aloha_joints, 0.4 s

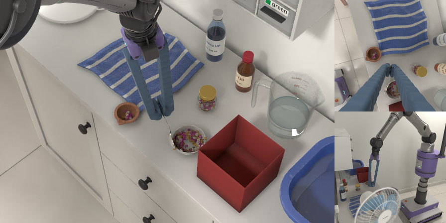R joints -15 54 82 -4 37 -47, 875 200 71, 13 -1 -99, 90 -42 12, 0. Torso joints 237. Camera 293 -381 1191, 42 40 -81, 68 -74 -1
[-0.255, 0.934, 1.437, -0.077, 0.649, -0.825, 0.00, 0.237]

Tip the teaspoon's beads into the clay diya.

[-0.243, 0.942, 1.409, -0.062, 0.666, -0.841, 0.00, 0.237]
